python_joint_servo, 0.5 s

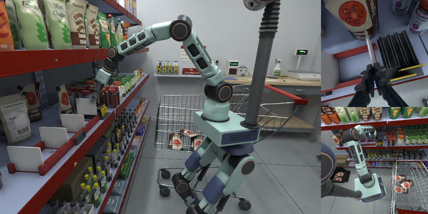R joints -7 33 -38 89 36 37 -27, 658 -225 1034, 48 -16 -86, -32 -95 0, 3. Torso joints 332. Base. Camera 546 798 1317, -24 -92 -32, -97 25 2
arm.servo_j([-0.114, 0.576, -0.661, 1.557, 0.633, 0.648, -0.469])
arm.gripper.move(0.003)
torso.move(0.332)
base.move(0.000, 0.000, 0.000)

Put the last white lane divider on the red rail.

arm.servo_j([-0.123, 0.584, -0.665, 1.566, 0.628, 0.630, -0.462])
arm.gripper.move(0.000)
